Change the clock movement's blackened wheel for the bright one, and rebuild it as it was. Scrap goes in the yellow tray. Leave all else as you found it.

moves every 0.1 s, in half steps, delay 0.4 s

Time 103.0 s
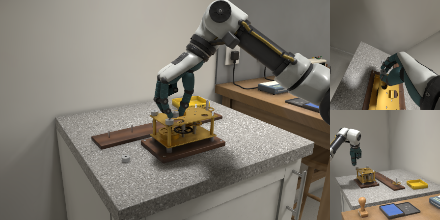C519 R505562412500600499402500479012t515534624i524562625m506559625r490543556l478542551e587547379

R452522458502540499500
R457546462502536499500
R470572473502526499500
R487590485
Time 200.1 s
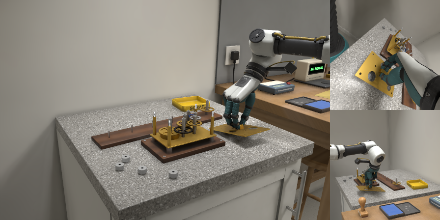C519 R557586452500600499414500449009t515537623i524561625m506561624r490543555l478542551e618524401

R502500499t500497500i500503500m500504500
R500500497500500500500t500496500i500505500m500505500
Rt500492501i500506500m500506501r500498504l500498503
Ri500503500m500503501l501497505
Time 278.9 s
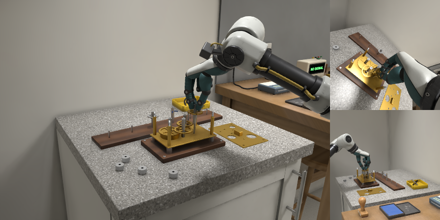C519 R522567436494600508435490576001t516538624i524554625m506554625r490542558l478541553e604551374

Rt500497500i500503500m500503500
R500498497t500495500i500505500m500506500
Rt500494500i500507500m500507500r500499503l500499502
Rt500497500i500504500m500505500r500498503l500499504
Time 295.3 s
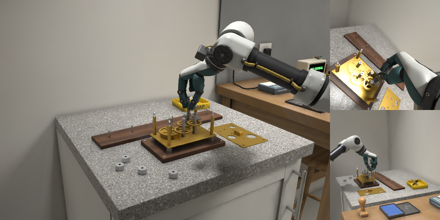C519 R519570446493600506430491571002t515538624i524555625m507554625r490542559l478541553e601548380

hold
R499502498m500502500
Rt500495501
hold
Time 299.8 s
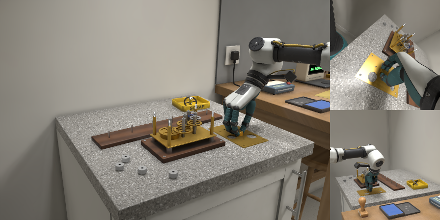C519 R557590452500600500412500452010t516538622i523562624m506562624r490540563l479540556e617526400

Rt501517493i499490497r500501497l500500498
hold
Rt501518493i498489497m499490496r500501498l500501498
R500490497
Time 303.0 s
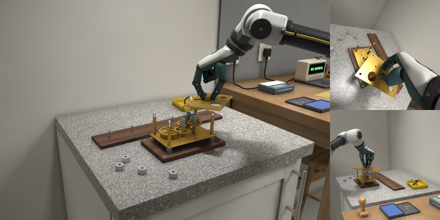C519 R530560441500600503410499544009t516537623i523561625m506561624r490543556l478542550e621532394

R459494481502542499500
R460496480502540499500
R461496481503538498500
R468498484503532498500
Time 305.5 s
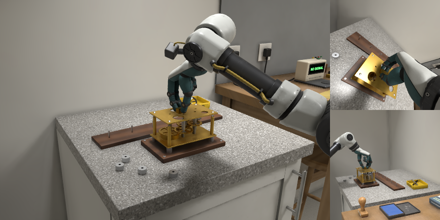C519 R512566434503600504447499585009t516537623i523561625m506561624r490543556l478542550e581552367

R500504497
R500502497
hold
hold
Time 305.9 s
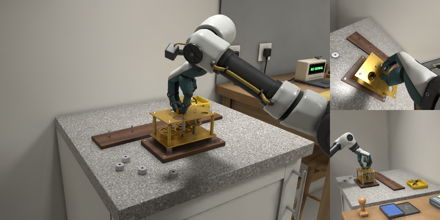C519 R512567434503600504447499585009t516537623i523561625m506561624r490543556l478542550e581553366

R500498497t500515494i499492497m500493497
Rt500505498i500497499m500497499
R500496497t500499500i500501500m500501500
Rt500497500i500503500m500503500
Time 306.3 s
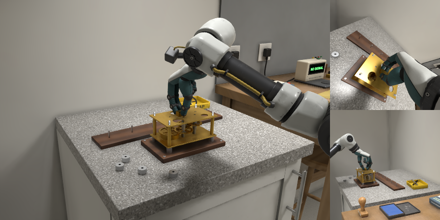C519 R512568434503600504447498585009t516537623i523561625m506561624r490543556l478542550e581553366

Rt500496500i500504500m500504500
hold
Rt500496500i500501500r500499502l500499501
Rt500496501i500501500m500501500r500498504l500499503
Rt500496501m500501500r500499503l501498506
Rt500497501r500499506l501499504
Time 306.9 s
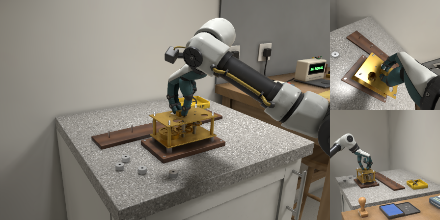C519 R512568434503600504447498585017t516533623i523565625m506564625r490543556l478542550e581553366

Rm500501501
Rr500500504l500500502
Rt500499500r500500502
Rr500500502l500500502
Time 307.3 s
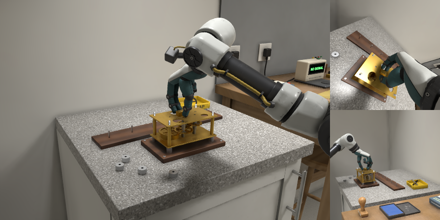C519 R512568434503600504447498585023t515529624i523566625m506566625r490541559l478540555e581553366

R499486496
R497468492500498500500l500500501
R479462478500486500500t500498500i500503501m500502500r500500501
R450474455497468500500
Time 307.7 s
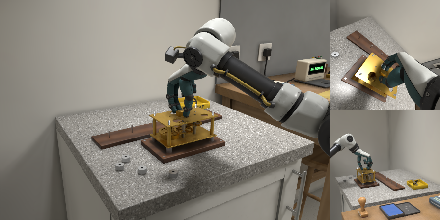C519 R512568434503600504447498585025t515527624i523566625m506567626r490541565l478540558e581553366

R421490434497454500500t500498500
R410496422498448501500l501499501
R406498420497446502500
R410496422497446502500
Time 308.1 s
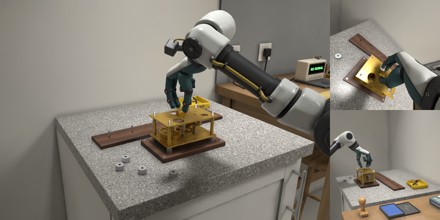C519 R508563430503600503439499579028t515526624i523568626m506568626r490541566l478540558e577552365

R411502424496446501500
R413510425496448501500
R425534436497456502500
R447566452498468501500
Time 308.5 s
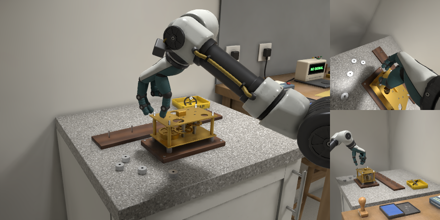C519 R491564416501600502416500554029t515525624i523569626m506569626r490541566l479539559e566550357

R473582473498482501500
R490576487
R499550496
hold
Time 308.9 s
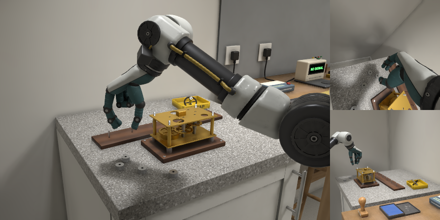C519 R476570404501600501404501527029t515525624i523569626m506569626r490541566l479539559e558548352

R502504499
hold
hold
R500516497
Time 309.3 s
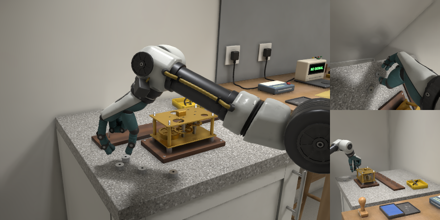C519 R475581403501600500403501524029t515525624i523569626m506569626r490541566l479539559e559549351

R502536496t500505500i500493500m500494500
R502548496
R500540497501502502500i500493499m500494499
R500524497t500504500i500493499m500494499
Rt500504500i500494500m500495500
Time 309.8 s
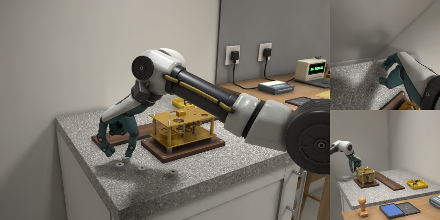C519 R475585402501600500403501524027t515526624i523568626m506568626r490541566l479539559e560549350

Rt500501500m500496500
Rt500503499i500500499m500500499
Rt501508497i499499498m500499498r500500497l500500498
Rt501508498m500499499l501500497
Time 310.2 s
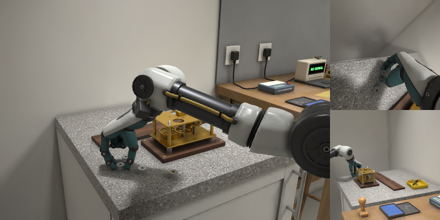C519 R475591403500600500403500525015t515530625i524559626m506560625r490541566l479539559e561550350

Rt500507498i499496499m500497499r500500497
Rt500506499m500496499r500500497l501501497
hold
Rr500500497l500500498
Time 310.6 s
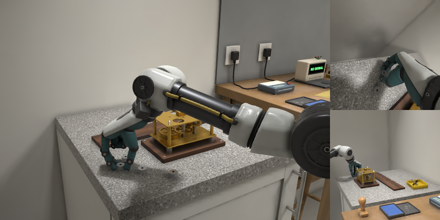C519 R475591402500600500403500525014t516532624i523560625m506560625r490541564l479539558e561550350

Rr500500497l500500498
R500484497
R500460497
R499430498r500501499l500501499
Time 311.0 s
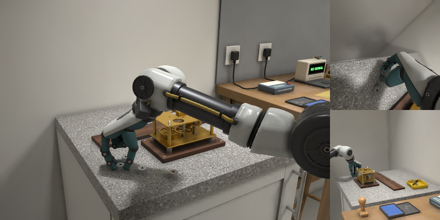C519 R475591402500600500403500525013t515531624i523559625m506560625r490540561l479540555e561550350

R499408498
R506400501500494500500
R514402505500484500500r500501499
R524420509500472500500
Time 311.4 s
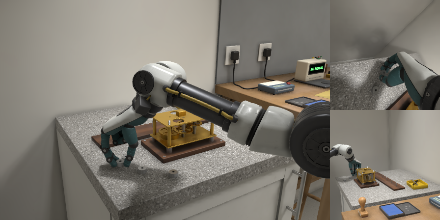C519 R475585402500600500403500525013t515531624i523559625m506560625r490541559l479540553e560550350

R531442515500464500500
R536466515500460500500
R537478517500458500500
R536486515500458500500
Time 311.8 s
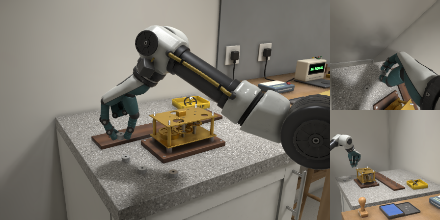C519 R477567404499600501401499516013t515531624i523559625m506560625r490542558l478541552e559547355

R536490515500458500500
R536494515500458500500
R537496517499458498500
R537496517500458500500
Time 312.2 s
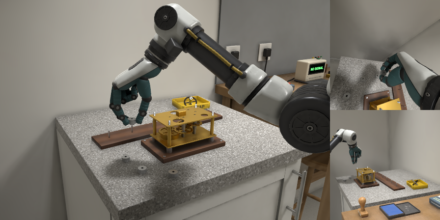C519 R484563407500600501401500489013t515531624i523559625m506560625r490542558l478541552e564546366

R536496515500460500500
R536496515500460500500
R536496515500458500500
R535498517500458500500
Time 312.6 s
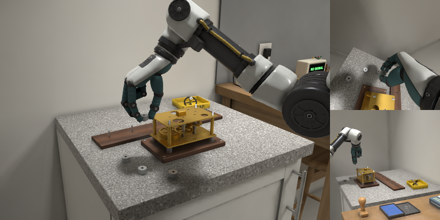C519 R491563411500600501408500462013t515531624i523559625m506560625r490542558l478541552e569543376

R536498515499458498500
R533496515499462498500
R532496513500464500500
R523496508500474500500
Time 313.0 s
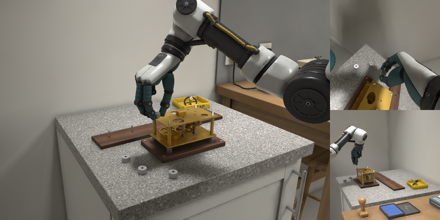C519 R498563414499600501421500438013t515531624i523559625m506560625r490542558l478541552e572539383

R512496503500486500500
hold
hold
hold
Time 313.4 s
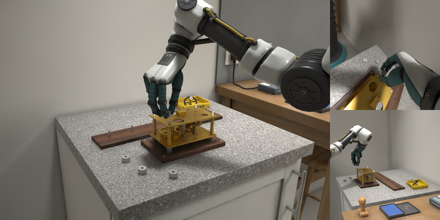C519 R503563418499600500438500421013t515531624i523559625m506560625r490542558l478541552e572536387

R502506496
R503514498
R503518498
R503514498
R502508496
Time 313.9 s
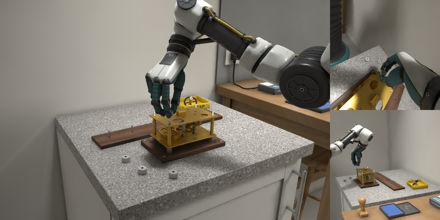C519 R504563418500600500439500420013t515531624i523559625m506560625r490542558l478541552e571535387

hold
hold
hold
R500500500t500512496i500494498m500495498
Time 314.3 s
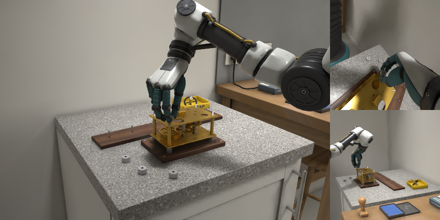C519 R504567418500600500439500420013t515531624i523559625m506560625r490542558l478541552e572536386

R501502502500504500500t500519494i499491497m500492497
R500502500500522500500r500501499l500501499
R502498499500548500500t501518494i498490497m499490496
R502496499500580500500r500501499
R503496498502602499500
R503498498502614499500r499500499
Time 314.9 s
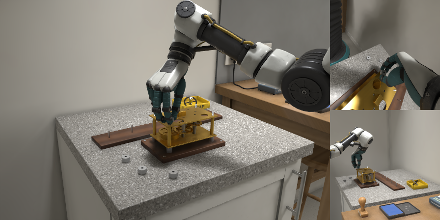C519 R504568418500600500438500422012t515533624i524559625m506560625r490542558l478541552e573537386

R502498496500618500500
R500496497500618500500
R500496497500620500500
R500496497502620499500t503517494i497489496
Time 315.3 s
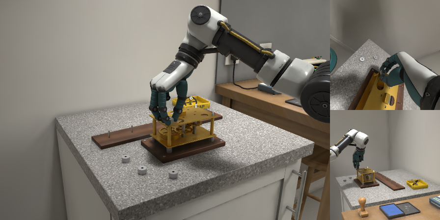C519 R504568418501600500407501464011t514534624i525559626m505559625r490543557l478542551e586545381

R500496497502618499500
R502496499502618499500
R502496499502618499500
R502496499500618497500
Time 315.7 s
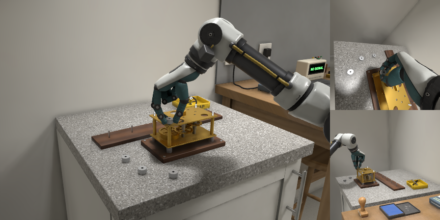C519 R504568418500600499408500540011t514534624i525559626m505559625r489543556l478542551e583554364

R500496497500618497500
R500496497500620497500
R500496497500616497500
R502494499502598499500
